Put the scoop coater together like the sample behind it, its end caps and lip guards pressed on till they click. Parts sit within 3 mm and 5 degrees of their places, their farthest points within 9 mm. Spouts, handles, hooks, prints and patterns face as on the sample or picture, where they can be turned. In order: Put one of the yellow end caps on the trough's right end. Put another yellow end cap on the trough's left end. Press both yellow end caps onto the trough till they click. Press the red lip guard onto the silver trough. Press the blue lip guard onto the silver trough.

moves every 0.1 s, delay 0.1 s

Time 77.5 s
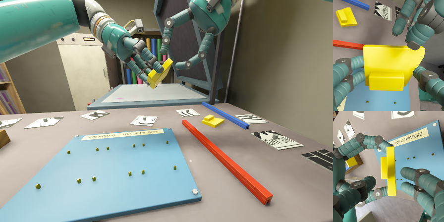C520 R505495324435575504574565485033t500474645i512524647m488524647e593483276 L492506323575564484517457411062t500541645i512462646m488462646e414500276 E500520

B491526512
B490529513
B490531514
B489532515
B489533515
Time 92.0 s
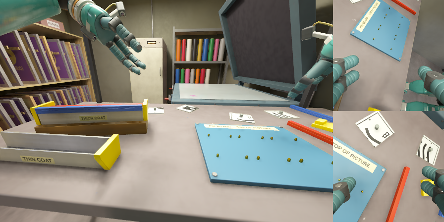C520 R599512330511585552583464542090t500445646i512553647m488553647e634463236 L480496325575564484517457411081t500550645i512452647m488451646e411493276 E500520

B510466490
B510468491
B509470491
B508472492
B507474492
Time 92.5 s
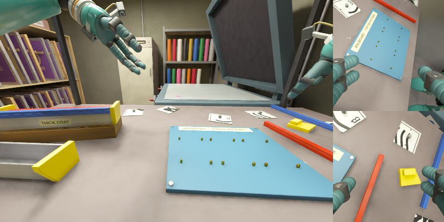C520 R599512330511585552583464542090t500445646i512553647m488553647e631463236 L480496325575564484517457411081t500550645i512452647m488451646e408493275 E500520

B507477493
B506480494
B505484495
B504487496
B503490497
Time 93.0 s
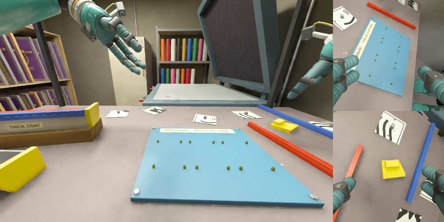C520 R599512330511585552583464542090t500445646i512553647m488553647e631463236 L480496325575564484517457411081t500550645i512452647m488451646e408493275 E500520

B502493498
hold
hold
hold
hold
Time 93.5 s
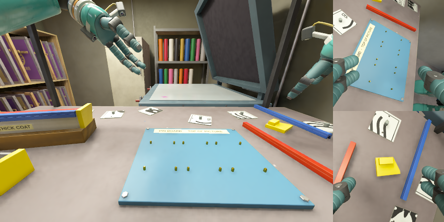C520 R599512330511585552583464542090t500445646i512553647m488553647e631463237 L480496325575564484517457411081t500550645i512452647m488451646e408493275 E500520

hold
R501502501499500500500
R502509506496500501500
R504517512492500503500
R506522516488500504500
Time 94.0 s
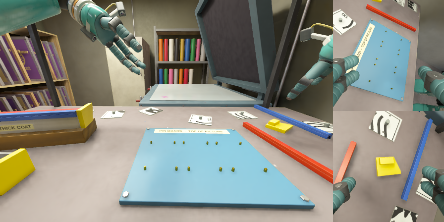C520 R599515332510587549584466543090t500445646i512553647m488553647e630465240 L480496325575564484517457411081t500550645i512452647m488451646e408493276 E500520

R506524517485500504500
R506523517483500504500
R505523517483499505500
R505524517483499505500
R506525517484500504500
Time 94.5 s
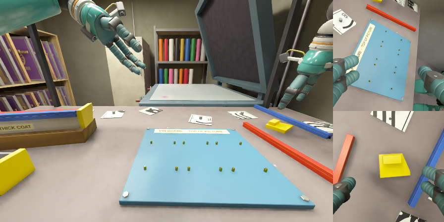C520 R602526339502597525585485550090t500445646i512553647m488553647e622472254 L480496325575564484517457411081t500550645i512452647m488451646e408493275 E500520

R505522516487500503500
R504518513491500502500
R504510507496501501500
R503504502
hold
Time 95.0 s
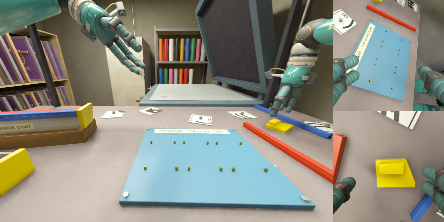C520 R605536346496600504586501551090t500445646i512553647m488553647e606477269 L480496325575564484517457411081t500550645i512452647m488451646e409493275 E500520

hold
R506516500500501499500
R511530500
R509531499500501499500
R503520500
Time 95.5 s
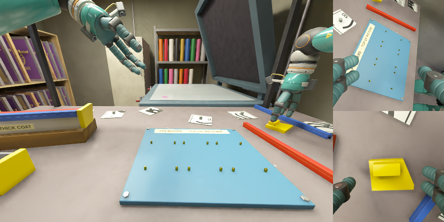C520 R607543345497600504586500550090t500445646i512553647m488553647e605480269 L480496325575564484517457411081t500550645i512452647m488451646e409493275 E500520

R500510500
hold
R500500500
hold
hold
R500502500
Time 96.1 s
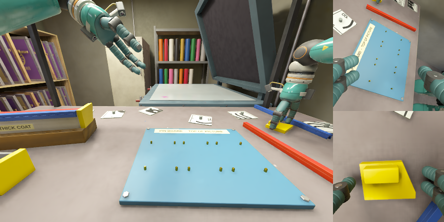C520 R608548345498600505587499550090t500445646i512553647m488553647e604483269 L480496325575564484517457411081t500550645i512452647m488451646e408493275 E500520

R500504500
R500506500
R500506500
R500500500
hold
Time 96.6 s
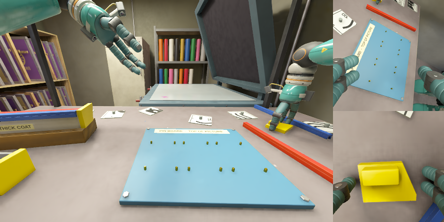C520 R608550346498600505587499550090t500445646i512553647m488553646e604483269 L480496325575564484517457411081t500550645i512452647m488451646e409493275 E500520

hold
hold
hold
hold
R499500501t500505500i500498500m500497500
Rt500513500i500489500m500489500
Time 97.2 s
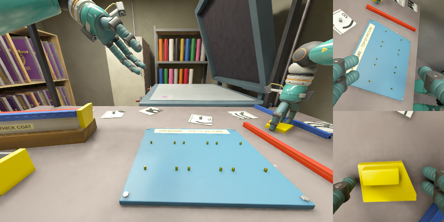C520 R608550346498600505587499550091t500446646i512553647m488553646e604483269 L480496325575564484517457411081t500550645i512452647m488451646e408493275 E500520

Rt500513500i500488500m500487500
Rt500508500i500488500m500488500
Rt500504500i500488500m500488500
Rt500497500i500497500m500495500
Rt500512499i500490499m500487499
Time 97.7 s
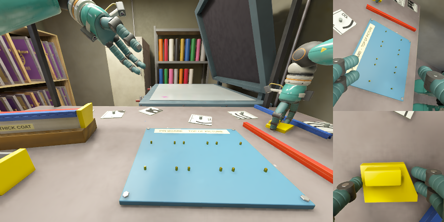C520 R608550346498600505587499550067t500456646i512537647m488543647e604483269 L480496325575564484517457411081t500550645i512452647m488451646e408493275 E500520

R500500500t500526495i500483496m500479497
Rt500530494i500481496m500476496
Rt500533491i500476494m500468493
Rt500534491
Rm500468493
R500499500 Lt500494500i500504500m500505500
R500492500 L499501503499497500500t500486500i500512500m500513500
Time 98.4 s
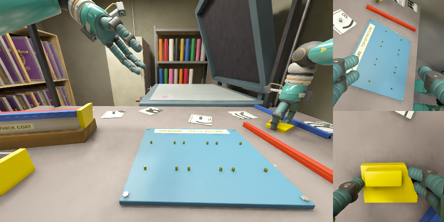C520 R608550346498600505587499550061t500459645i512533646m488541647e604483269 L480496325575564484517457411081t500550645i512452647m488451646e408493275 E500520

R499484500500501500500 L499503505497493501500i500512500
R497476500501507502500 L498503506496490501500t500490500i500512500m500512500
R493472500503514504500 L498503507496488501500t500489500i500512500m500512500
R483474500503521507500 L498503507495487501500t500489500i500512500m500512500
R473479499503526510500 L499504507495487501500t500492499i500506499m500506499
